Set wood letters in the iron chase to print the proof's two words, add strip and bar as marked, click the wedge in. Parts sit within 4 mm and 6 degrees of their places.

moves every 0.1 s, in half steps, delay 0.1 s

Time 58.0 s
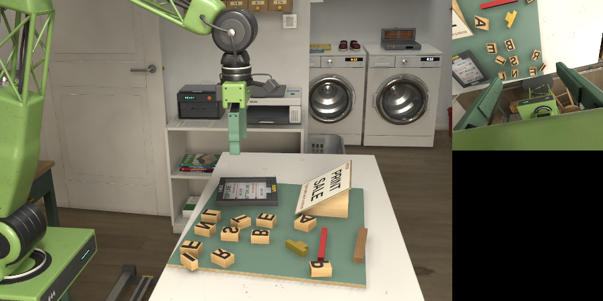C519 R507592516500600500484500401104e400488534

hold
R500494500
R500480500e500482500
R500466500e500464500
R500464500e502458499
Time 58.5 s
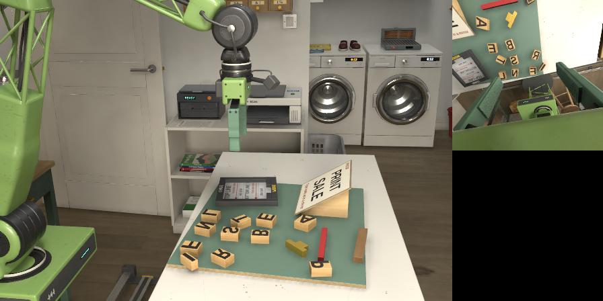C519 R507589516500600500484500401104e400487534

R500474500e502468499
R500486500
hold
hold
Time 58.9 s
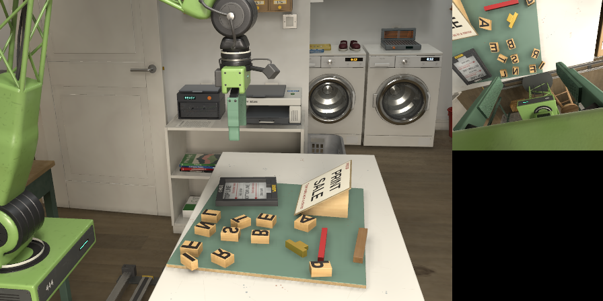C519 R507584516500600500484500401104e400480534

hold
hold
B500495506
B500486516
B500474528
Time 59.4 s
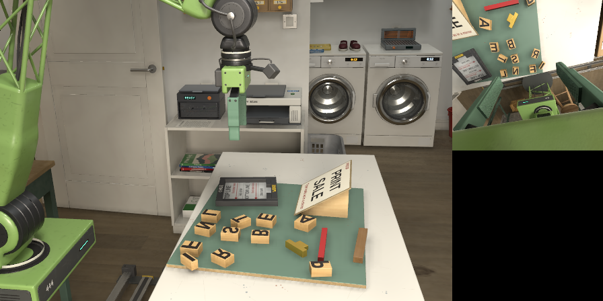C519 R507584517500600500485500401104e400480534

B499463540
B498454550
B496447558
B493441564
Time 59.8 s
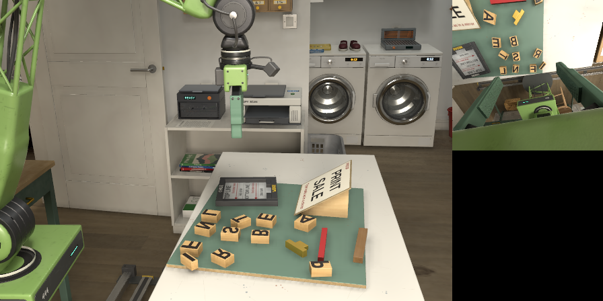C519 R507584521500600500496500400104e399480526

B490438568
B486437569
B483440568
B481444564
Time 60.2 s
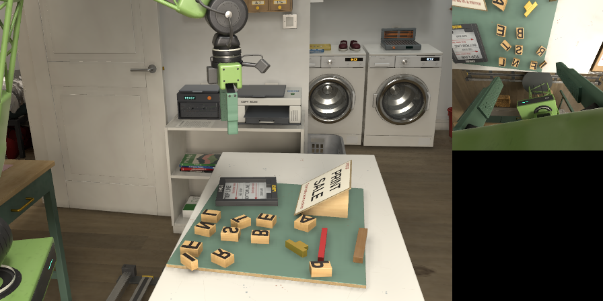C519 R501584528500600500517500401104e394480511

B480450559
B481458551
B484467542
B487476531
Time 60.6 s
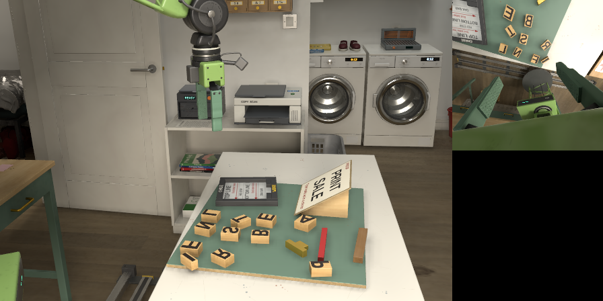C519 R489584533500600500534500406104e387480498

B491486519
hold
hold
hold
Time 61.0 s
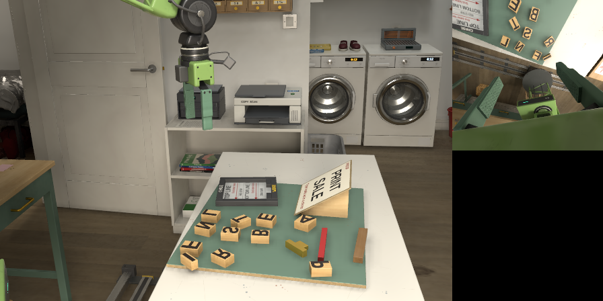C519 R484584536500600500540500409104e384480493

hold
hold
R502502499
R510510493500494500500
R524524484500488500460
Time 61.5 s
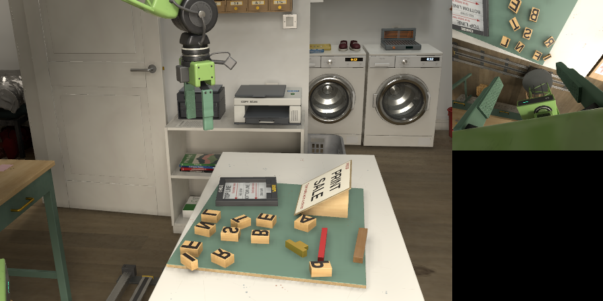C519 R484584536500600500540500408104e385480494

R544546474500478500460
R562564462500470500461
R573574457500464500500
R576576454500462500500
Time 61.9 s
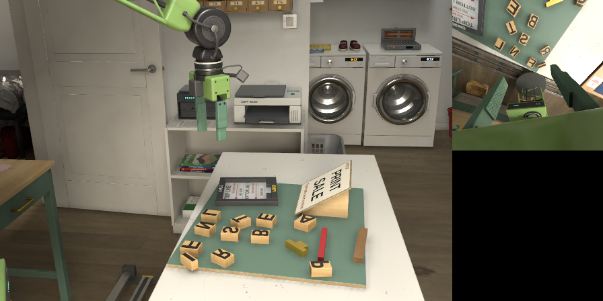C519 R493593530500600500554500416076e394483494

R576576454499462498500
R576578454499462498500
R574576455499462498500
R576578454500462500500
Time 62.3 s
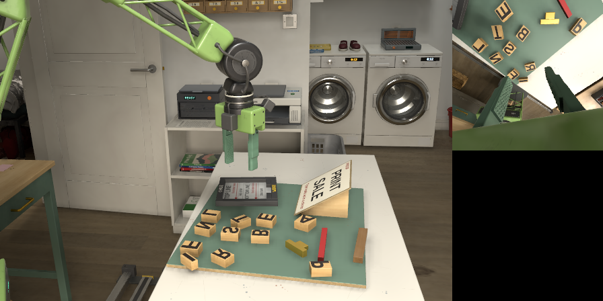C519 R510610520500600500576500435062e413490494

R576576454500462500500
R578578453499462498500
R576578454499462498500
R576576454499462498500
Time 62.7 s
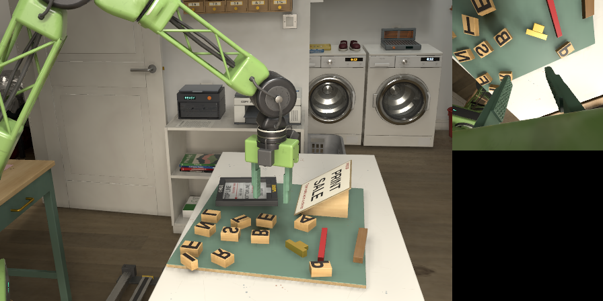C519 R527628510499600500592501460062e433500492

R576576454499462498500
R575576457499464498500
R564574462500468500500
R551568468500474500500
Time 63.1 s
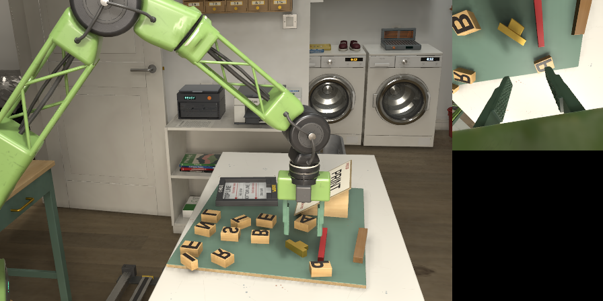C519 R543644500500600500599500488062e451512489

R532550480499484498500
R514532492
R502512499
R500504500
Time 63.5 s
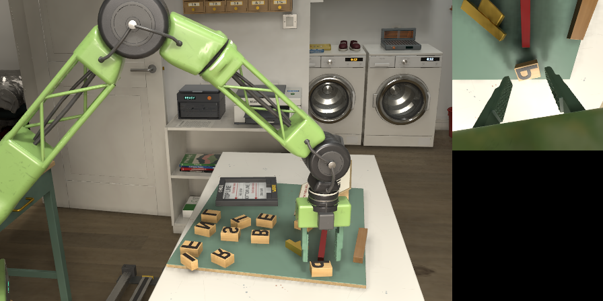C519 R551656495500600500600500501062e461520487

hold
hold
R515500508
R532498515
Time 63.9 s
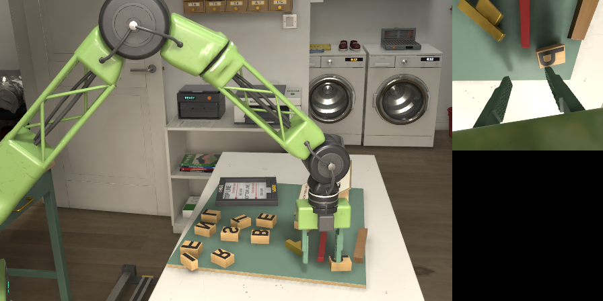C519 R551656495500600500600500501062e461521487

R548500521
R553498524
R541502519
R519502509
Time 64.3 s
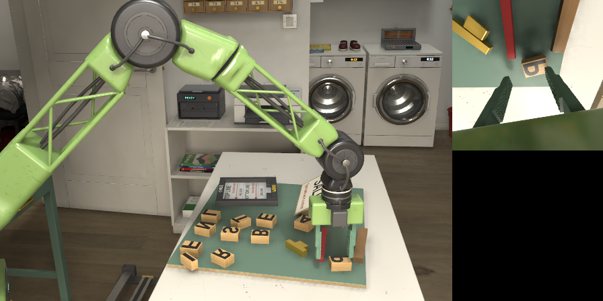C519 R560656499500600500600500501062e467526489

R504500501
R502502499
hold
R500500500
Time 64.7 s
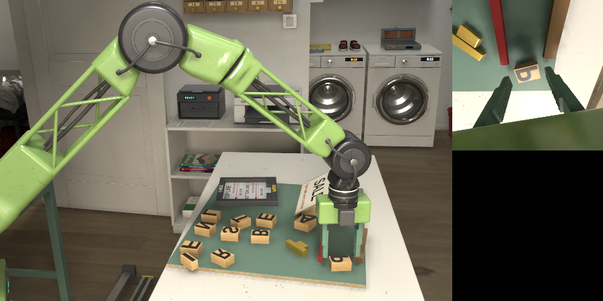C519 R563656500500600500600500501062e468528490

hold
R500504500
R500510500
R500518500
R500522500
R500518500
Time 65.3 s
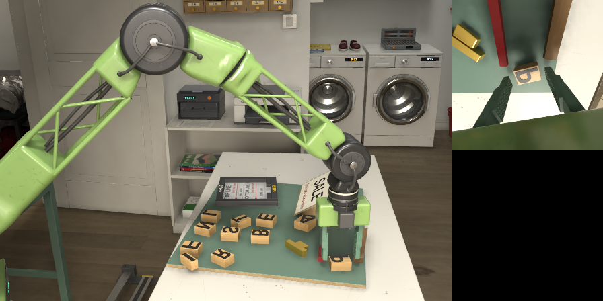C519 R563659500500600500600500501062e469529490

R500512500500500500478
hold
R500502500
hold
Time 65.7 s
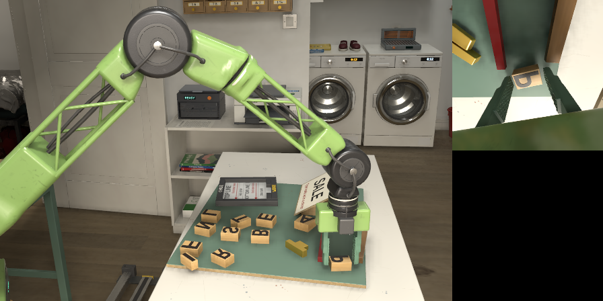C519 R563662500500600500600500501051e470530490

hold
hold
hold
R500490500
R498478501
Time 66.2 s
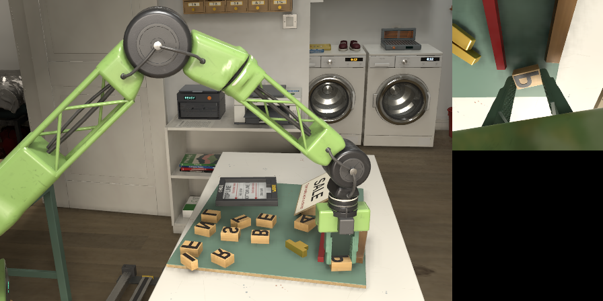C519 R563662500500600500600500501045e470530490

R497460503
R495450512
R483456534
R470472561
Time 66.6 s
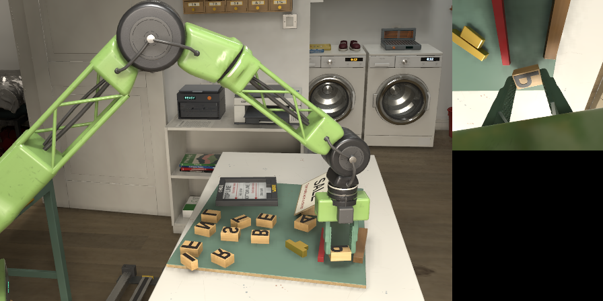C519 R562654501500600500600500501045e467526490

R457486586
R449498601500502500500
R447500608
R446500606501502502500
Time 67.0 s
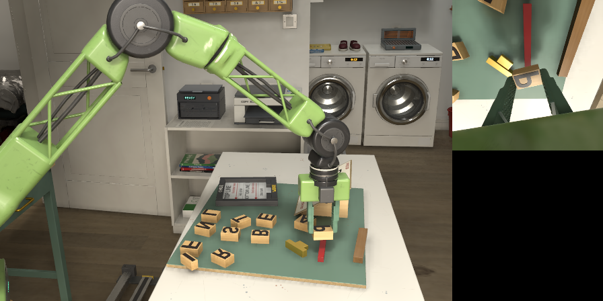C519 R554650519500600500600500500045e460521500

R448500605
R448502605
R446498606502502499500
R446498606
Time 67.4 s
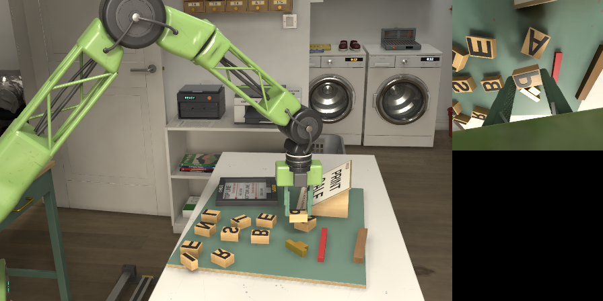C519 R542650542500600500600500499045e454519513

R446500606500502500500
R448500605
R448500605
R448500605502502501500
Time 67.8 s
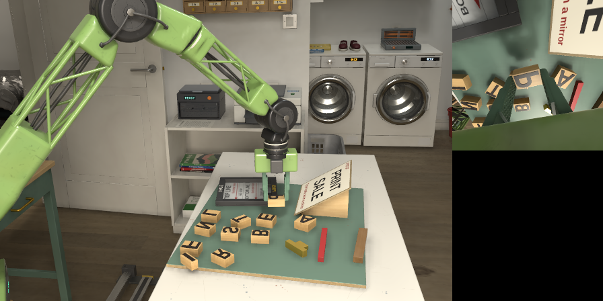C519 R531650565500600500600500498045e447517526

R447500608
R446498606500502500500
R446500606
R448502605
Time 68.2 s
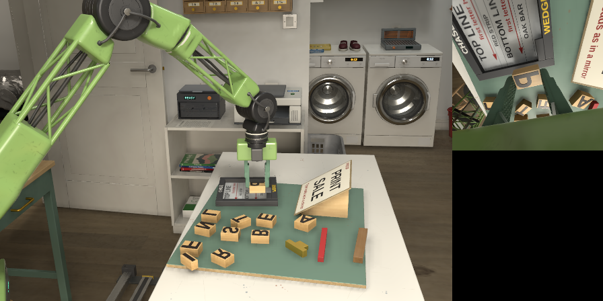C519 R519650589500600500600500496045e441518539

R448504605501502502500
R448506604
R454512591502502499500
R463514572
